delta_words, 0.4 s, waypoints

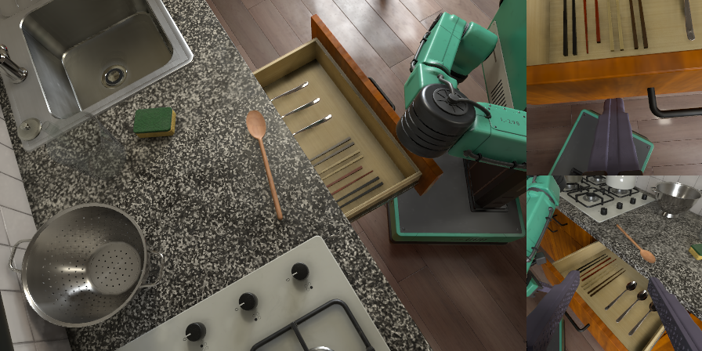R 102 553 673, -30 48 -83, -95 -3 33, 80. L 224 877 446, -43 87 -24, -47 1 88, 0. Camera 970, -14 93 34, 99 15 0

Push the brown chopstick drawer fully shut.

R right 0 tipaway 0 L right 2 down 6 near 3 tipaway 0
